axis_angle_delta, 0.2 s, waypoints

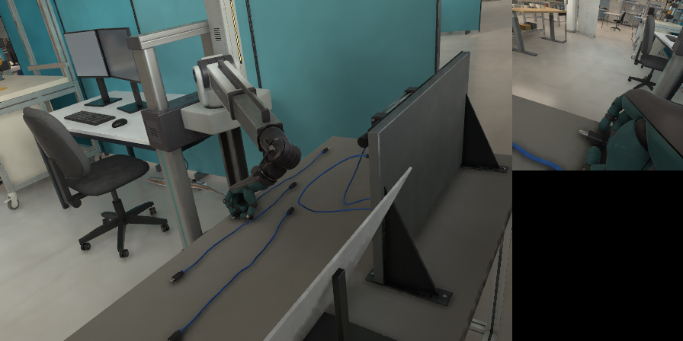R 575 -430 -3, 3 -47 -88, -100 -8 0, 10, tips 18 27 104, 18 68 105, 6 36 87, -8 31 78, -18 32 71. Base. Camera 1387 -1028 592, -69 59 -42, 69 70 -15

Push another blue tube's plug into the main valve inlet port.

position: 0.0 0.0 -0.2; rotation: 0.03 -0.10 0.99 5.3; gripper: 0.3; thumb: 0.0 0.5 0.0; index: 0.0 -0.5 0.0; middle: 0.0 0.0 0.0; ring: 0.0 0.0 -0.1; little: 0.1 0.0 -0.1
base: 0.0 0.0 0.0
